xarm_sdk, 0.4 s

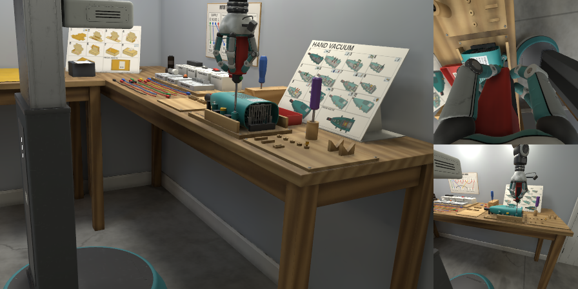R 386 -336 1046, 0 0 -100, -49 87 0, 38, tips 0 -29 145, 20 -5 145, 8 24 145, -22 17 145, -30 -15 146. Base. Camera -277 -1450 1179, 47 84 -27, 88 -47 4
arm.set_servo_cartesian([386.3, -336.3, 1045.7, -179.7, 0.1, -150.5])
arm.set_gripper_position(206)
arm.move_thumb(0.0, -29.0, 145.1)
arm.move_index(20.2, -4.5, 144.5)
arm.move_middle(8.2, 23.6, 144.7)
arm.move_ring(-21.8, 16.7, 144.8)
arm.move_little(-29.6, -15.3, 146.1)
base.move(0.0, 0.0, 0.0)

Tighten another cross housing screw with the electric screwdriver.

arm.set_servo_cartesian([387.8, -336.4, 1048.4, -179.6, 0.2, -146.7])
arm.set_gripper_position(126)
arm.move_thumb(-1.0, 15.0, 110.1)
arm.move_index(-23.3, 3.7, 102.8)
arm.move_middle(-14.6, -10.6, 111.9)
arm.move_ring(8.5, -23.1, 98.8)
arm.move_little(25.7, 3.9, 92.1)
base.move(0.0, -0.1, 0.0)
